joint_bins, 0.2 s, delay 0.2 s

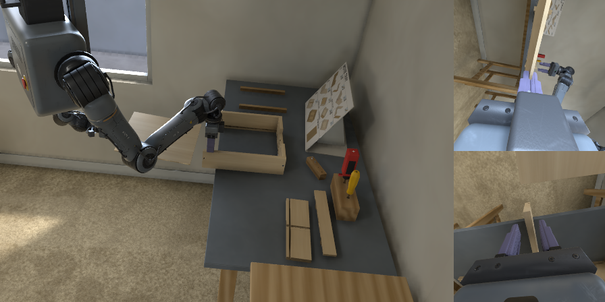R joints 21 2 -19 89 24 -110 29, 524 -162 112, 0 0 -100, 57 82 0, 40. L joints -17 49 -58 94 37 32 123, 304 184 31, 78 -62 -6, 4 -4 100, 5. Torso joints 500. Base. Camera -252 -1368 1192, 46 65 -61, 85 -53 8

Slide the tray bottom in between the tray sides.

125 124 132 117 127 142 124 109 128 128 128 128 128 128 128 1 128 128 128 128
